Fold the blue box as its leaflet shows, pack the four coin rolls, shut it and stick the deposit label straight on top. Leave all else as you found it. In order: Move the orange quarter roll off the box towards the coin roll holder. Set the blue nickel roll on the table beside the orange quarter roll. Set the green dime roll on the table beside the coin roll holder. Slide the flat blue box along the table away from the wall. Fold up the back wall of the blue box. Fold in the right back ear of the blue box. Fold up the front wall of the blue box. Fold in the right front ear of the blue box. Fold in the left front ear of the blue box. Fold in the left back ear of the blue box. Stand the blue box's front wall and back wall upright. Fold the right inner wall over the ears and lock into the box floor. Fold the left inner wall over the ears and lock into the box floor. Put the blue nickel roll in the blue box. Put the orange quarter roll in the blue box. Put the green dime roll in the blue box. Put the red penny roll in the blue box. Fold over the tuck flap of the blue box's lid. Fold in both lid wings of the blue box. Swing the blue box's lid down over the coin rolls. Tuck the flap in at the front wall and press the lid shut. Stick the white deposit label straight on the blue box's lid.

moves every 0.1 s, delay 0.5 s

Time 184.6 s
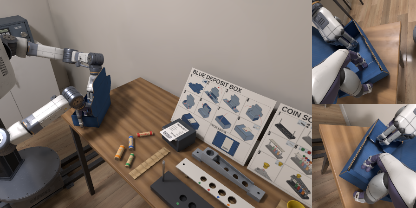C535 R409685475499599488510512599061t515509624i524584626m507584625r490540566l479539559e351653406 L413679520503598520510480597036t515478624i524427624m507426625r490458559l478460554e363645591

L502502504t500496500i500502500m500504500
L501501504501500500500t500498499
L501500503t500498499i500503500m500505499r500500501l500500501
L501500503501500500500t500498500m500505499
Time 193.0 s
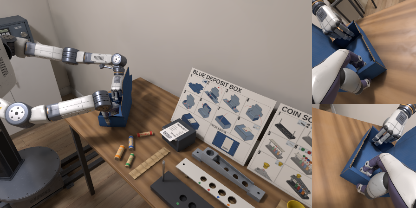C535 R442681473500600500505500600023t515524624i524562625m506562625r490542558l478541553e366639429 L444682523504600500507500600015t515469624i523439624m506439623r490457555l478458551e371637571

R500497500t500494500i500506500m500506500r500500502 L500498501t500506500i500493501m500494501r500501502l500501501
R500483500t500494500r500500502l501500501 L500484501t500507500i500492501m500492501r500504505l501502505
R501467500 L500468500t500507500i501492501m500492501r500502505l500501503
R500454500r500499501 L500454499r500502505l501502506e503477506
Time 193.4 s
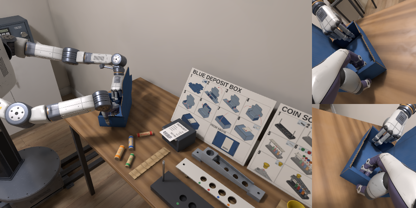C535 R442681473500600500505500600022t515528624i524565625m506565625r490541563l478540557e366639429 L444682523504600500507500600016t515469624i523438624m506438623r490457555l478458551e371637571

R500453499l500499501 L499452500r500500506
R500468499 L500467501i500499500m500499501
Lt500501501l500500502
hold
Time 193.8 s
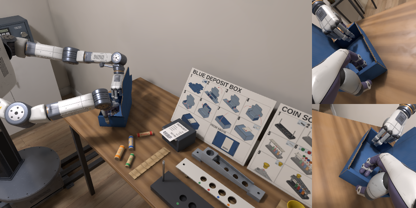C535 R442674473500600500505500600033t515523624i524571625m506571625r490541565l478540559e367636428 L445676523503600500507500600029t515475624i523431625m506431624r490460559l478460555e372634572

R501501500
Lr500500501
hold
hold
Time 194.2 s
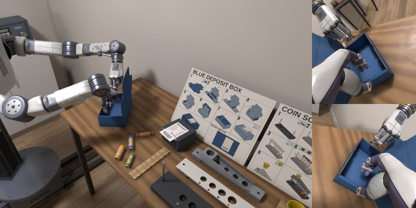C535 R442661473500600500505500600034t515522624i524571625m506571625r490540566l478539560e368630428 L444663523503600500507500600033t515477624i524429625m506429626r490460565l479461559e373628573

R499500500 L500500499
hold
R499499500
hold
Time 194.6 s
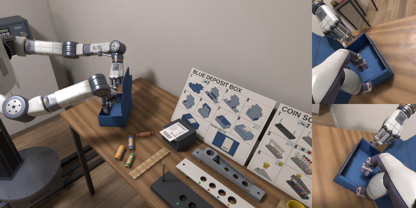C535 R442661473500600500505500600034t515522624i524571625m506571625r490540566l478539560e368630428 L444663523503600500507500600034t515478625i524429625m506429626r490460566l479461559e373628573

hold
hold
R500500493501512499500e492508478 L496499500497489503500t500493500i500505500m500506500
R499500486502524498500e484518461 L491498500493478505500
R497501481503530497500e479524456 L487498501491473507500i500505500m500506500
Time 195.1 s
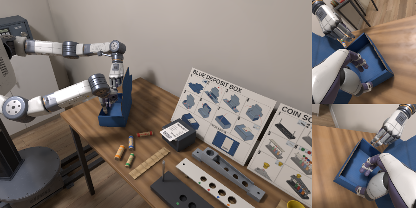C535 R441661473500600500505500600034t515522624i524571625m506571625r490540566l478539560e368630427 L444663523503600500507500600034t515478625i524429625m506429626r490460566l479461559e373628573

R497500483503530496500 L487497500491473507500t500494500i500505500m500506500
R499500482503530497500 L487498500491472507500t500495500i500505500m500506500
R499500482503530497500 L488498500491472507500t500494500i500505500m500506500
R499500483503530497500 L488498500491473508500t500494500i500505500m500506500
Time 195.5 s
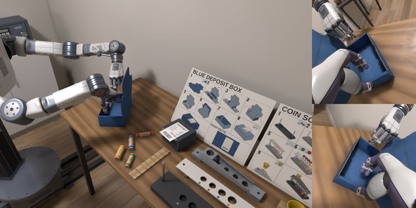C535 R442661470501600501521499598034t515522624i524571625m506571625r490540566l478539560e365634420 L443663523500600496492504600026t515473625i524432625m506433626r490460566l479461559e371632579

R498500483503530497500 L487498500491473508500t500494500i500505500m500506500
R498500483503529497500 L487498500492473507500t500494500i500505500m500506500
R498501483503530497500 L487499500492472507500t500494500i500506500m500506500
R499500483503530497500 L487499500491473507500i500506500
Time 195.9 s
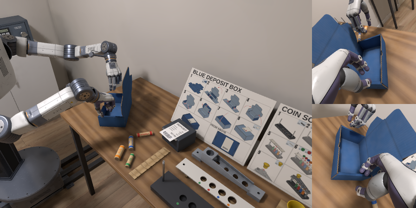C535 R441661463507600504559493580034t515522624i524571625m506571625r490540566l478539560e357641406 L437661522495598482454514588013t515467625i524438625m506440626r490460566l479461559e364641592

R499500483503530497500 L487499500491472508500t500497499i500506499m500503499
R499500484503530497500 L487498500491473508500t500494498i499502499m500503498r500500499
R499501483502530497500 L487498499491472507500t500491496i499503498m500504497r500500497l500500498
R499501483502530498500 L487498500491472507500t500491497i499502499m500504498l501500497
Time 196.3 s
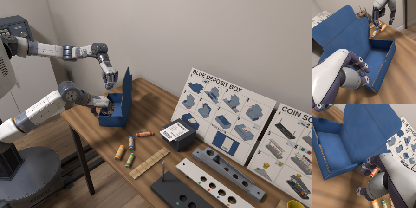C535 R441661456513599504586487549034t515522624i524571625m506571625r490540566l478539560e350645398 L432660522495595469423516562000t515460625i524444626m506447626r490460566l479461559e356646602

R499502484503530498500t500497500i500503500m500503500 L487498500492474507500t500495498i500501499m500502499r500500497
R501505484503530499500 L492499500495483505500t500496499r500500497l501499498
R502509484503530500500e508504513 Ll500499498
R503514484503530502500e510502516 Li499502500r499499498e502498501
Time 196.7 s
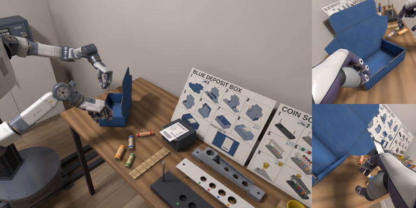C535 R440661449518598501598481508034t515522624i524571625m506571625r490540566l478539560e347648397 L427660521501590456404513526000t515457624i524448625m506450625r490460565l479461559e351650607

R504518485503530504500e512503519
R505521485503530505500e513503523
R506524485504529506500e514502525
R507525485504529506500
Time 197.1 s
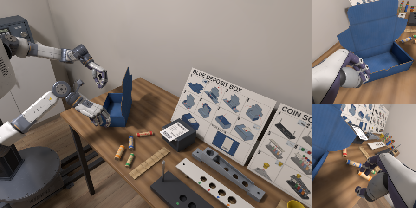C535 R441663442520598497592481466039t515520624i524574625m506574625r490540566l478539560e349650400 L423659521507586450400508500000t516457624i524447625m506449625r491460562l479460556e349652607

R507526485504529507500
R507526485504529507500
R506524486504526506500
R503515491502517503500
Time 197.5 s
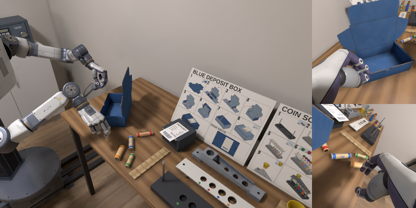C535 R442671435511599496571489430040t515520624i524574625m506574625r490540566l478539560e354651409 L423659521507586450400508501000t515457624i523447625m506449625r490459561l479460555e349652607

R501506496
R500501499500501500500
hold
hold
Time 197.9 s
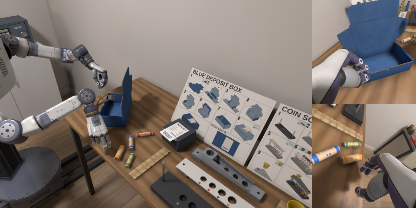C535 R445682429501600500538499408040t515520624i524574625m506574625r490540566l478539560e359650420 L423659521507586450400508501000t515457624i523447625m506449625r490459561l479460555e349652607

R500498500 L500498500
R500491500e500490498 L500491500e500491501
R500482500e500481499 L500482500e500482501
R500474500e501475499 L500475500e500476501
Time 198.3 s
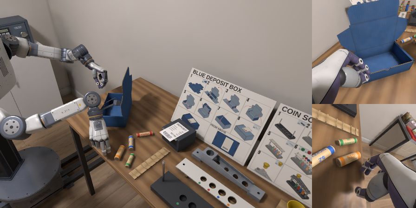C535 R445683428500600500532500405040t515520624i524574625m506574625r490540566l478539560e360650422 L423659521507586450400508501000t515457624i523447625m506449625r490459561l479460555e349652607

R499474501e501476500 L499474500e501477500
R500475500e501477500 L500475500e501478500
R501478500e500478500 L500477500e500478500
R500481500e500479500 L500480500e499479501
R500487500e499482501 L500487500e497482501
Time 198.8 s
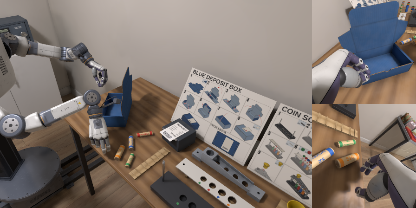C535 R445678428500600500532500405040t515520624i524574625m506574625r490540566l478539560e360644422 L424654521507586450400508501000t515457624i523447625m506449625r490459561l479460555e349646607

R500494500 L500495500
hold
hold
hold
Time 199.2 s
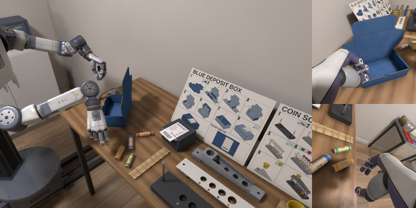C535 R445668428500600500532500405040t515520624i524574625m506574625r490540566l478539560e361634421 L423644521507586450400508501000t515457624i523447625m506449625r490459561l479460555e350636607

hold
R499474499
R499448499
R499433499
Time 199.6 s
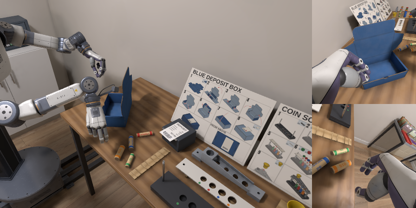C535 R445666428500600500532500405040t515520624i524574625m506574625r490540566l478539560e360632422 L423642521506586450400508501000t515457624i523447625m506449625r490459561l479460555e349634607

R499439500
R499462499
R500486500
hold
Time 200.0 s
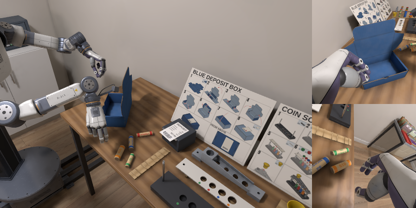C535 R445656428500600500532500405040t515520624i524574625m506574625r490540566l478539560e362628421 L423642521506586450400508501000t515457624i523447625m506449625r490459561l479460555e349634607

hold
R500500500
B502503499
B508509497
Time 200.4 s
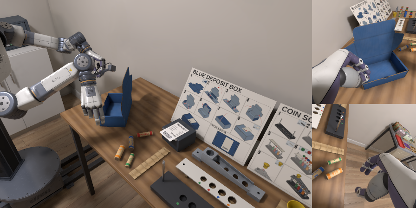C535 R444639428500600500532500405040t515520624i524574625m506574625r490540566l478539560e365621421 L423641521507586450400508501000t515457624i523447625m506449625r490459561l479460555e349634607

B517518494
B527528491
R503502503 B534537488
B539543485
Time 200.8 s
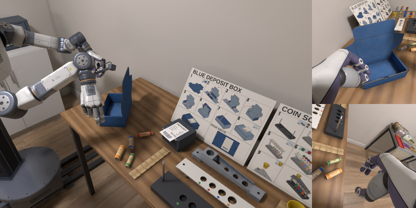C535 R444639428500600500532500405040t515520624i524574625m506574625r490540566l478539560e365620421 L423641521506586450400508501000t515457624i523447625m506449625r490459561l479460555e349634608

B543547484
Lt500496498 B544549483
B541548484
B538546485
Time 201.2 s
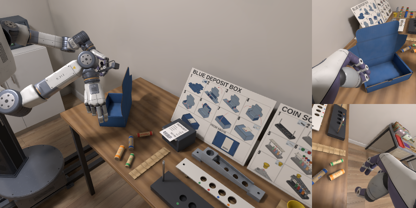C535 R453639434500600501530501405040t515520624i524574625m506574625r490540566l478539560e373621429 L434641527505586450400508503000t515457624i523447625m506449625r490459561l479460555e362634616

B534541487
B527533489
B519524492
B510514495
